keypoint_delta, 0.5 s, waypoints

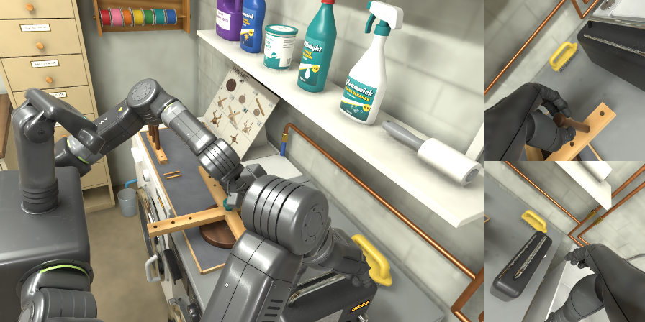R 150 429 309, 0 100 0, 90 0 44, 96, tips 15 -12 123, 21 106 124, 4 106 125, -13 107 122, -28 104 102. L 79 586 567, -4 100 0, -98 -4 -19, 14, tips 16 -34 125, 23 -63 122, 4 -62 120, -10 -40 66, -21 -39 60. Base. Camera 762, 4 57 82, 100 -8 0

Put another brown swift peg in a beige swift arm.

R500500500 L497460505475499495524501505t499514500i501489503m502489505r500500500l500500500 B500500500
